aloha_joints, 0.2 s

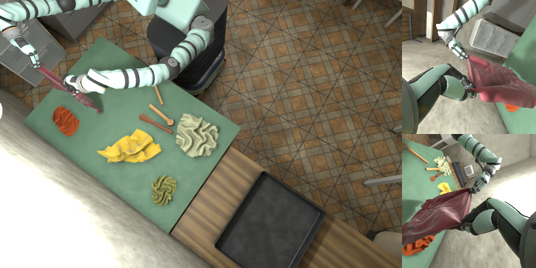R joints 125 51 -34 37 136 -108 -36, 749 -184 291, 43 22 -87, 2 97 25, 0, tips 13 32 105, 18 42 106, 4 39 105. L joints 134 40 -59 41 138 -82 -35, 748 15 291, 44 -22 -87, -3 97 -26, 0, tips 9 -33 104, 18 -40 105, 4 -44 106. Torso joints 38. Base. Camera 797 667 1245, -20 -15 -97, -57 82 -1
[2.338, 0.703, -1.025, 0.710, 2.416, -1.434, -0.616, 0.00, 0.009, -0.033, 0.104, 0.018, -0.040, 0.105, 0.004, -0.044, 0.106, 2.188, 0.882, -0.592, 0.641, 2.381, -1.880, -0.631, 0.00, 0.013, 0.032, 0.105, 0.018, 0.042, 0.106, 0.004, 0.039, 0.105, 0.038, 0.000, 0.000, 0.000]

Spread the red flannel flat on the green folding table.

[2.277, 0.799, -1.051, 0.946, 2.397, -1.385, -0.513, 0.00, 0.017, -0.067, 0.085, 0.015, -0.018, 0.092, 0.004, -0.030, 0.098, 2.030, 0.955, -0.514, 0.922, 2.374, -1.872, -0.485, 0.00, 0.018, 0.067, 0.085, 0.015, 0.018, 0.092, 0.004, 0.027, 0.098, 0.040, 0.000, 0.000, 0.000]
